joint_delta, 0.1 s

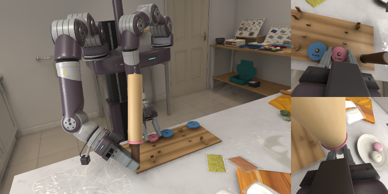R joints 25 75 9 78 -84 -49 -7, 577 -246 979, 56 57 -60, 83 -42 38, 26. L joints -54 67 24 91 50 -44 1, 406 -90 927, 68 -4 -73, -6 -100 -1, 48. Torso joints 915. Base. Camera 1032 -400 1387, -84 39 -37, 45 89 -9

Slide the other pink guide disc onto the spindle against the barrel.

R501499499501497498504474 L501499501501499500500490 B500500500
